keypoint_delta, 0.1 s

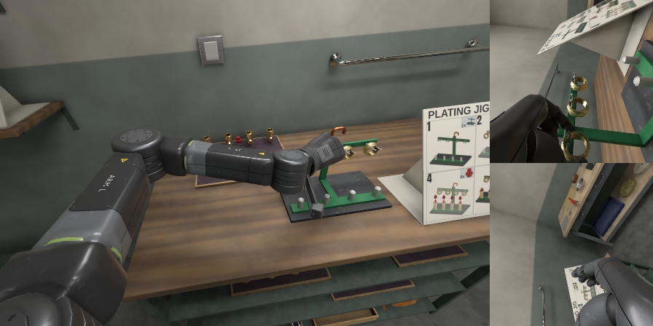R 412 -21 75, 16 -10 98, 90 43 -10, 96, tips 15 -12 123, 21 106 124, 4 106 125, -13 107 122, -28 104 102. L 196 354 469, 13 60 79, -92 38 -13, 23, tips 15 -20 124, 15 -70 125, 6 -45 63, -10 -42 56, -22 -42 51. Base. Head 33 32. Camera 1317, -4 61 79, 100 6 0

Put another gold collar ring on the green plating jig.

R500500500500500500500500500 L500502500504498501496502500t500501500i500501500m500500500r500500500l500500500 B500500500 E499500
